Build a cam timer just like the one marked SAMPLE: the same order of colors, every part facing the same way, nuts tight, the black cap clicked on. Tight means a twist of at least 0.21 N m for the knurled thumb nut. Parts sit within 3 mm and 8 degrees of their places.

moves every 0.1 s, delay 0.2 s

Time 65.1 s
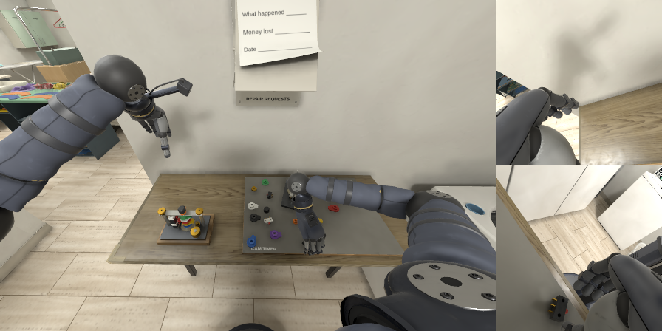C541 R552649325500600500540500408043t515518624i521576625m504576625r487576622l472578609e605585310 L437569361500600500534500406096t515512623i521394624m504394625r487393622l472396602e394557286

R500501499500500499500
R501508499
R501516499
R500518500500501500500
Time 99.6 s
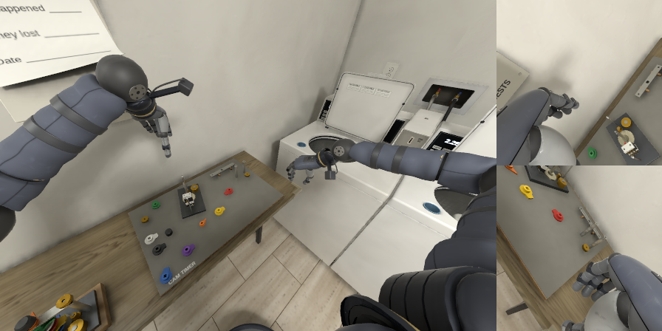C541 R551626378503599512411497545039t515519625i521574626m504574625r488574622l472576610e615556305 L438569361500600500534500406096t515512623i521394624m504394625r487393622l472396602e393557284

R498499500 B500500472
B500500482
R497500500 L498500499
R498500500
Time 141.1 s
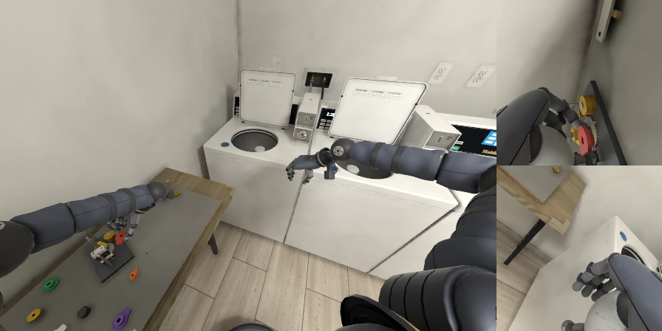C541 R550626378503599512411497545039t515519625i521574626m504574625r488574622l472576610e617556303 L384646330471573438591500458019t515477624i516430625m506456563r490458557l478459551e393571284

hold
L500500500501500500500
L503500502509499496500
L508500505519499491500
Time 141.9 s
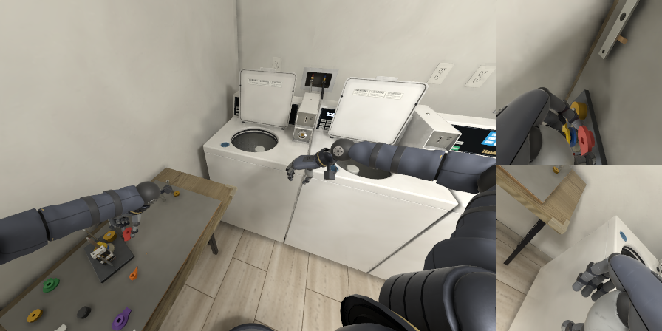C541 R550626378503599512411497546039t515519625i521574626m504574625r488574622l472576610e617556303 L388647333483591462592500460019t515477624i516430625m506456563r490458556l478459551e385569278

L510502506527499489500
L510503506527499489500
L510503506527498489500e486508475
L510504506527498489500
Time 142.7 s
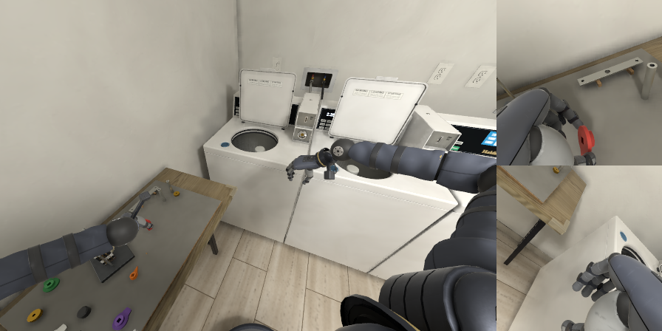C541 R550626378503599512411497545039t515519625i521574626m504574625r488574622l472576610e617556303 L399649342516589542593500464019t515477624i516430625m506456563r490458556l478459551e370576255

L508505504519499493500e503526484
L503502501508499497500e502514491
hold
hold
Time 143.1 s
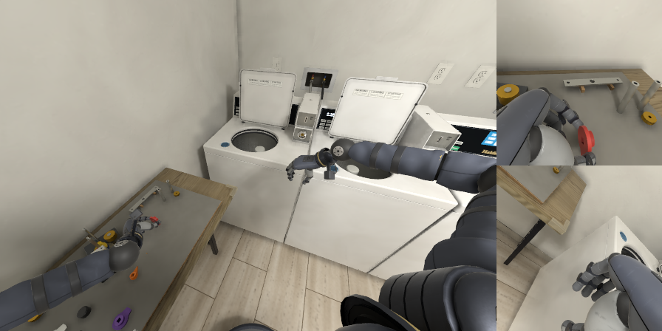C541 R551626378503599512411497545039t515519625i521574626m504574625r488574622l472576610e617556303 L403650345525569568594500465019t515477624i516430625m506456563r490458556l478459551e370586246

hold
hold
L500505500
L500510500e503509498
L500509500e504512496
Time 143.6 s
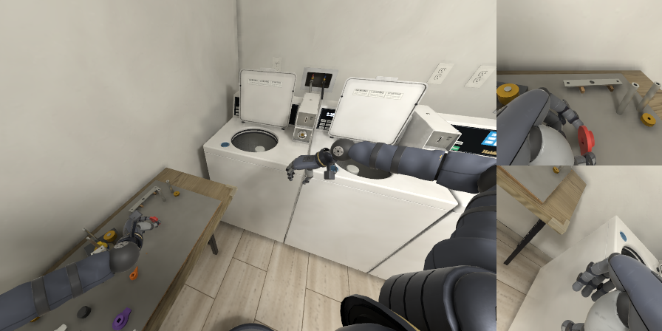C541 R550626378503599513411497546039t515519625i521574626m504574625r488574622l472576610e617556303 L403650345525568569594500466019t515477624i516430625m506456563r490458556l478459551e370587246

L500506500t503486497i501512497m500499500r499499499e503509496
L499503498e501506495
L498501496e500505493
L498500495e500505492
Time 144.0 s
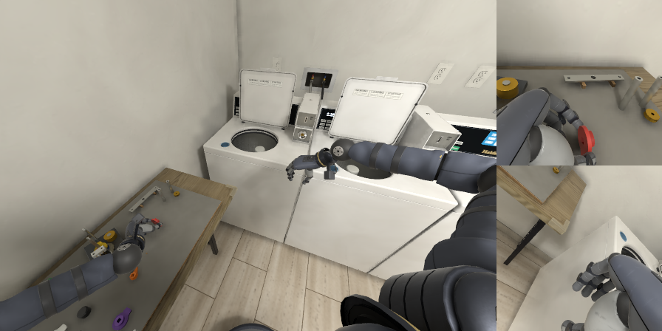C541 R550626378503599513411497545039t515519625i521574626m504574625r488574622l472576610e617556303 L403654345525568569594500465020t516477624i515430625m506455563r490457556l478459551e371591244

L498500496e500504493
L498501496e500504493
L498501496e500504493
L499502495t500486497e500504493
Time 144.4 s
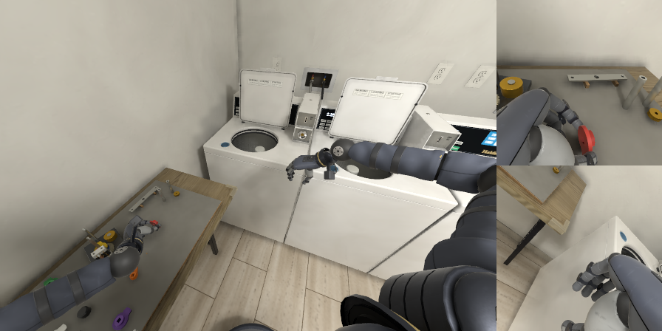C541 R550626378503599513411497545039t515519625i521574626m504574625r488574622l472576610e617556303 L402654344525568569594500466020t517477624i515430625m506455563r490457556l478458551e371593241

L499502495e500504493
L499503496e500503495
L499504497
L499504497
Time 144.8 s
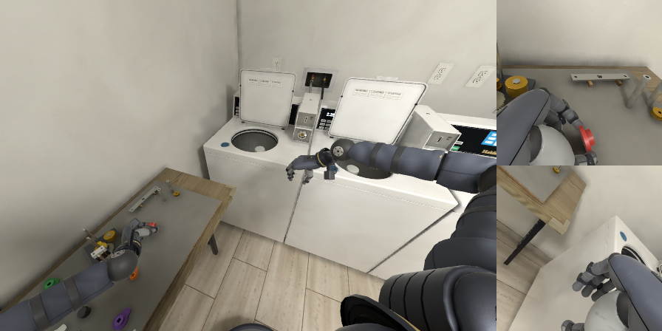C541 R550626378503599512411497545039t515519625i521574626m504574625r488574622l472576610e617556303 L401655342525568569594500466020t517477624i515429625m506455563r490457556l478458551e371595238

L499504496t498486497
L499504497
L499504497
L499504498
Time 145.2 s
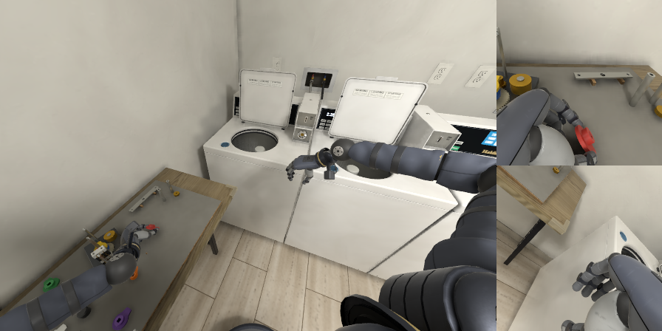C541 R550626378503599512411497545039t515519625i521574626m504574625r488574622l472576610e617556303 L401656340525568569594500466019t516477624i515429625m506455563r490457556l478458551e371595237

L499504498e502505496
hold
hold
hold
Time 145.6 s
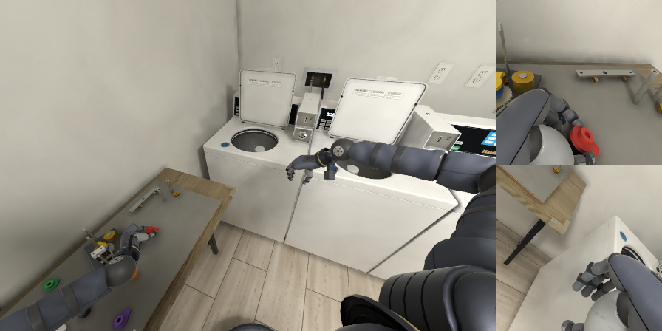C541 R550626378503599513411497545039t515519625i521574626m504574625r488574622l472576610e617556303 L401658339525568569594500466019t515476624i515429625m506455563r490457556l478458551e371597235

hold
Lt500493499i501507499
Lt501500500i500501500
L500501500t500501500i500498500
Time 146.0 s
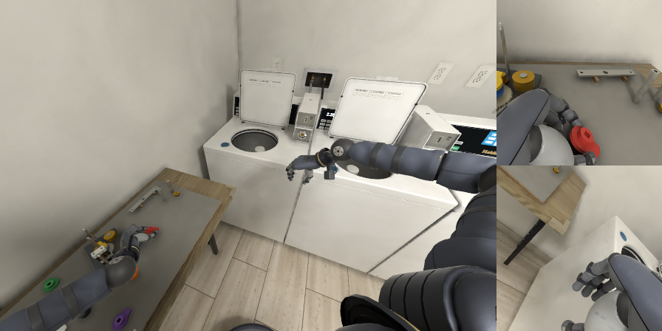C541 R550626378503599513411497546039t515519625i521574626m504574625r488574622l472576610e617556303 L401658339525568569594500466019t515476624i515429625m506455563r490457556l478458551e371597235

Lt500502500i500497500
Lt500503500i500497500
Lt500505500i500496500m500501503r500501502l500501501
Lm500501506r501503503l501503503
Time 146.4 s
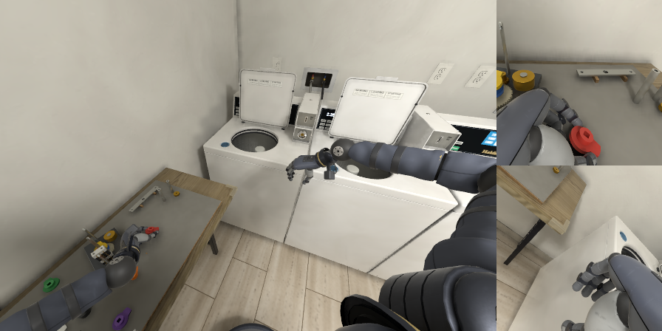C541 R550626378503599512411497545039t515519625i521574626m504574625r488574622l472576610e617556303 L401658339525568569594500466023t515479624i515426625m506455563r490457556l478458551e372597235

Lm500500506r500502506l501502505
Lm500500506r500501504
Lm500501505l500500502
L500498500m500501504r500500502l500500502
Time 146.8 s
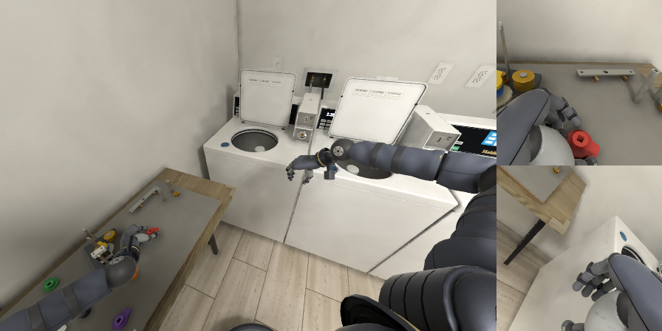C541 R550626378503599512411497545039t515519625i521574626m504574625r488574622l472576610e617556303 L401658339525568569594500466029t515483624i515423625m506455569r490460560l479461555e372597235

L500494500
L500487500r500500502l501500502
L500479500r500500502l501500502
L500476500r500500502
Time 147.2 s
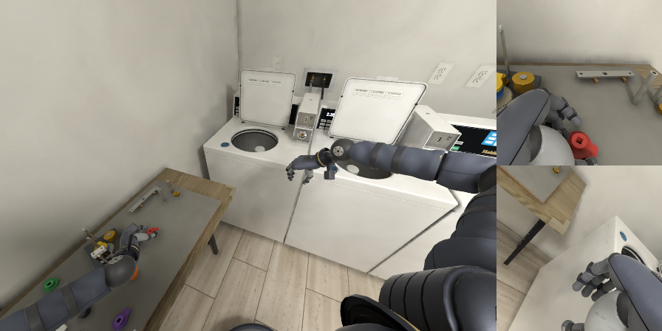C541 R550626378503599512411497545039t515519625i521574626m504574625r488574622l472576610e617556303 L401656339525568569594500466029t515483624i515423625m506457574r490460563l478461557e371597235

L500478500r500500502l500500501
L500484500l500500501
L500493500
L500499500
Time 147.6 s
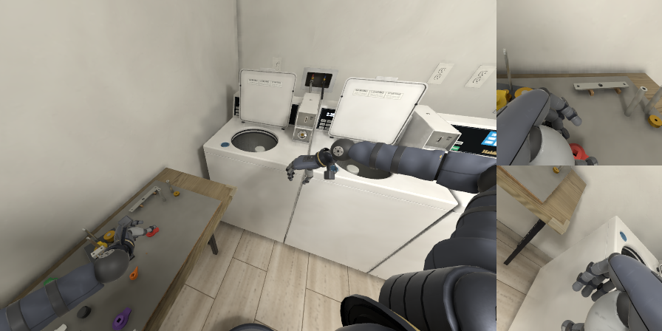C541 R550626378503599512411497545039t515519625i521574626m504574625r488574622l472576610e617556303 L401646339525568569594500466029t515483624i515423625m506457574r490460565l479461559e369593234

hold
hold
L499500501493510503500e494486501
L498501502487521506500
L497501503486524508500
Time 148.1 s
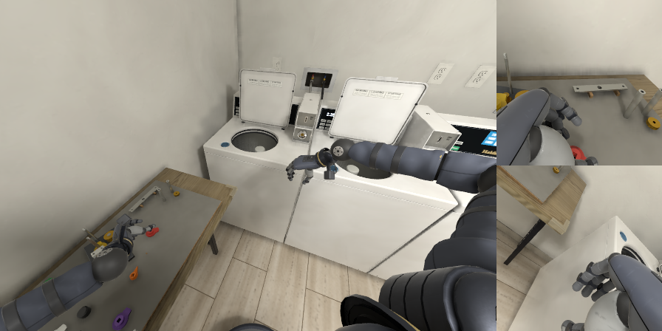C541 R550626378503599512411497545039t515519625i521574626m504574625r488574622l472576610e617556303 L401646339526569567593500463029t515483624i515423625m506457574r490460566l479461560e369592234

L498502502486524510500
L499501502487524511500
L499501502488524512500e497476516
L500502502489524513500
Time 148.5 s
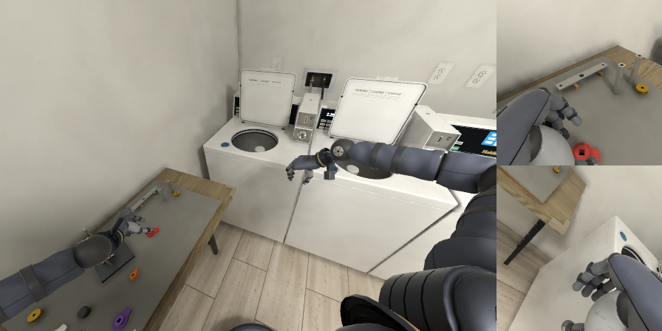C541 R551626378503599513411497546039t515519625i521574626m504574625r488574622l472576610e617556303 L400647339535585539574500433029t515483624i515423625m506457574r490460566l479461560e365583236

L500502502490524514500
L501502502492524515500
L501502502494523514500
L500501500496514509500
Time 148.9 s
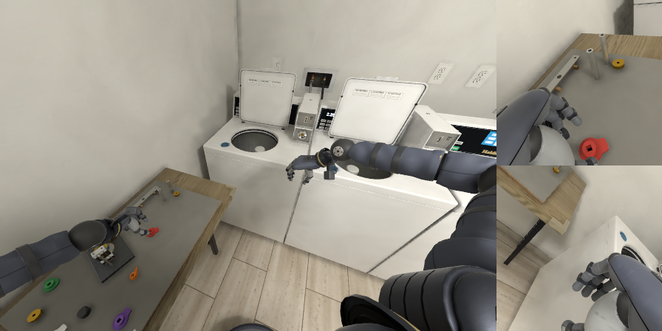C541 R550626378503599513411497545039t515519625i521574626m504574625r488574622l472576610e617556303 L400649339526596513545500411029t515483624i515423625m506457574r490460566l479461560e365573243

hold
hold
L500500500500500500500
hold
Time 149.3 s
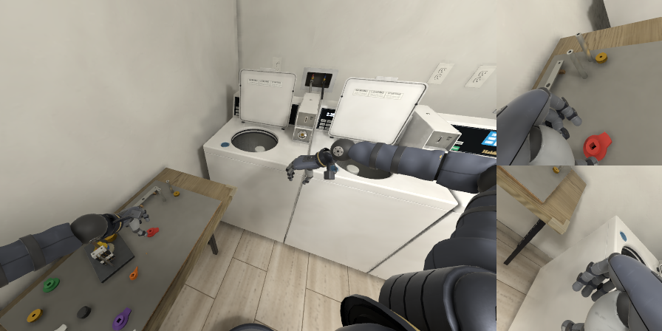C541 R550626378503599512411497545039t515519625i521574626m504574625r488574622l472576610e617556303 L400649339517598505529500404029t515483624i515423625m506457574r490460566l479461560e365570246

L500502500
L501509500
L501515500500499500500
L500516500
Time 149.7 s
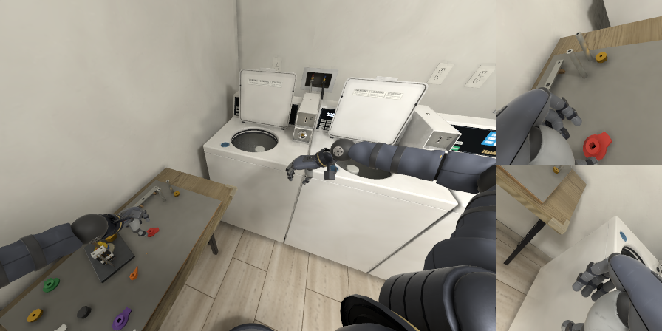C541 R550626378503599512411497545039t515519625i521574626m504574625r488574622l472576610e617556303 L400650339517598505529500404029t515483624i515423625m506457574r490460566l479461560e365570247

L500514500
L500510500
L500507500
L500503500
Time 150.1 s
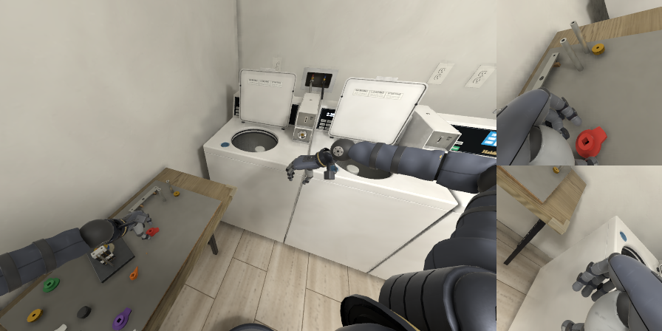C541 R550626378503599512411497545039t515519625i521574626m504574625r488574622l472576610e617556303 L400657339517598505530500404029t515483624i515423625m506457574r490460566l479461560e367574248

hold
hold
Lt500495500i500505500
hold
Lt500495500i500505500
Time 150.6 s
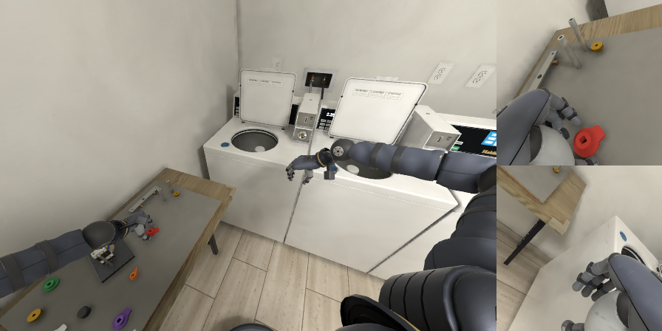C541 R550626378503599512411497545039t515519625i521574626m504574625r488574622l472576610e617556303 L400658339517598505530500404028t515483624i515423625m506457574r490460566l479461560e367575248

Lt500496500i500505500
Lt500496500i500505500
Lt500496500i500505500
Lt500495500i500502500
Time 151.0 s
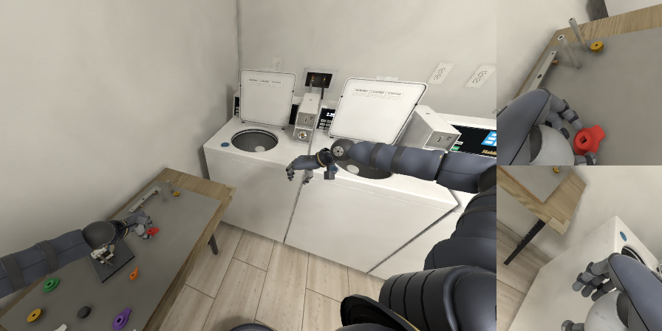C541 R550626378503599512411497545039t515519625i521574626m504574625r488574622l472576610e617556303 L400658339517598505530500404019t515477625i515430625m506457574r490460566l479461560e367575248

Lt500495499i501505499
Lt500494498i501507498m500500497r500500497l500500498
Lt500492498i501509498l501500497
Lt500493499i500507499m500500497r500500497
L500500500t500493498i500508498m500500497r500500497l501499497
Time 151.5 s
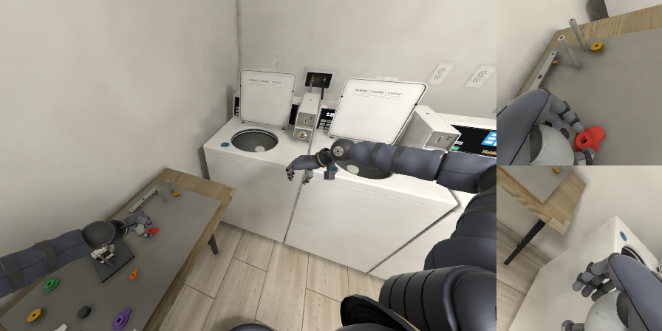C541 R550626378503599513411497545039t515519625i521574626m504574625r488574622l472576610e617556303 L400658339517598505530500404010t516471624i516435625m507456572r490460564l479461558e367575248

L500497500t500492498i501509498m500500497r500500497
L500493500m500500497r500500497l500500498e499494501
L495485497500505500500t500495499i501505499m500500497r500499497l500500498e495484495
L485476491499515500500m500500497l500499498
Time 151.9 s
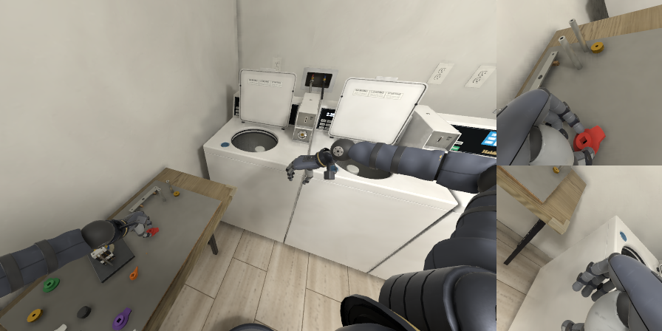C541 R550626378503599512411497545039t515519625i521574626m504574625r488574622l472576610e617556303 L400657339517598505530500404010t515471624i515436625m507456568r490460561l479460555e367575248

L480473487500521500500t500494498i501506498m500500497r500499498l500499498
L480476488500520500500m500499498
L481480490500518500500t500492498i501508498m500499498r500499498l500499499
L482480491500519500500t501490498i501510497l500499499e496497485
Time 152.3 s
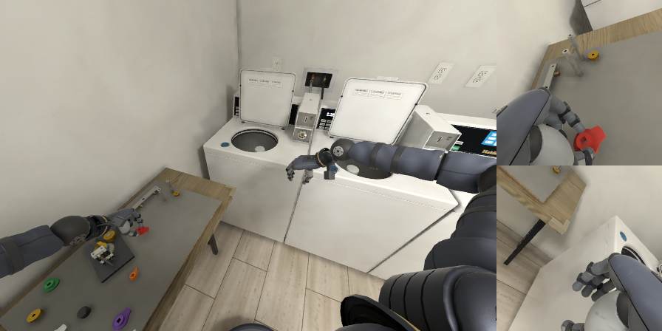C541 R550626378503599512411497545039t515519625i521574626m504574625r488574622l472576610e617556303 L394647335517599501507500400010t515471624i516436625m507456564r490459558l479460552e364565244

L481478489500521500500r499499499e496510481
L480476487500522500500t501494499i501507498r499499499e497512483
L477473485500525500500t500492498i501509498
L474470484500528499500t500490497i501510497
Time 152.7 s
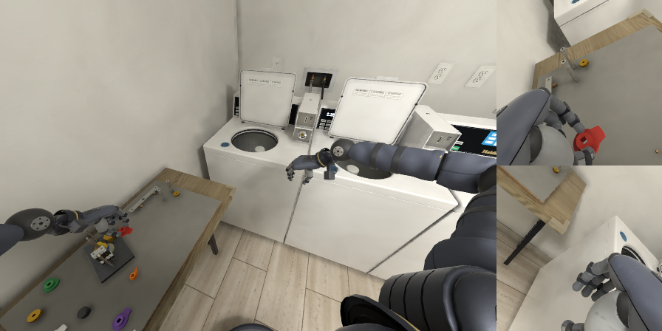C541 R550627378503599512411497546039t515519625i521574626m504574625r488574622l472576610e617556303 L385638330516599496478500402011t516471624i515436625m507455563r490458556l478459551e362562236

L474469484500530499500t501488496i502512496
L474470484500530500500t501486496i502514496
L479484487499524500500t501485496i502514495
L487506492499515500500
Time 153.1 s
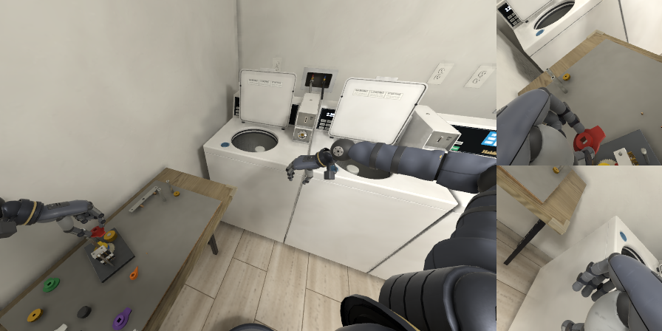C541 R550626378503599513411497545039t515519625i521574626m504574625r488574622l472576610e617556303 L374624323514599490440501420011t516471624i515436625m507455563r490457556l478459551e361563234

L494515496499508500500
Lt501491497i502509497
L499502500t500495499i501505499
L500500500
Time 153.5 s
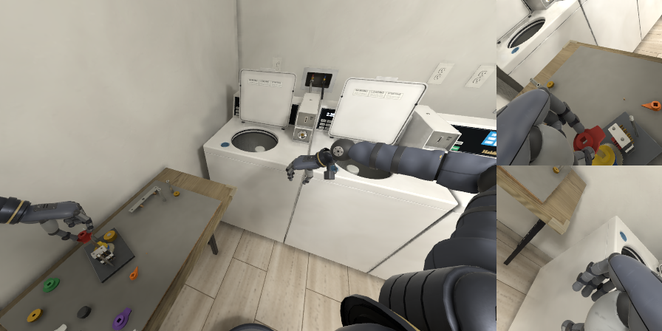C541 R551626378503599512411497545039t515519625i521574626m504574625r488574622l472576610e617556303 L368625320512598487425501434011t516471624i515436625m507455563r490457556l478459551e362565238

hold
hold
L500501501499501499500
L500504501499501498500
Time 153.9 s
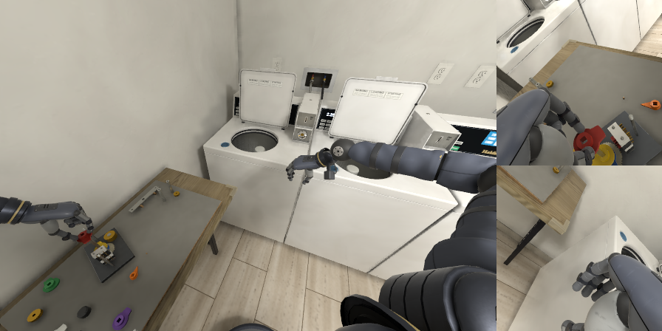C541 R550626378503599513411497545039t515519625i521574626m504574625r488574622l472576610e617556303 L368626320512598487425500434011t516471624i515435625m507455563r490457556l478459551e362565239

L500506501499501499500
L500507500
L500507499e500499502
L500507499
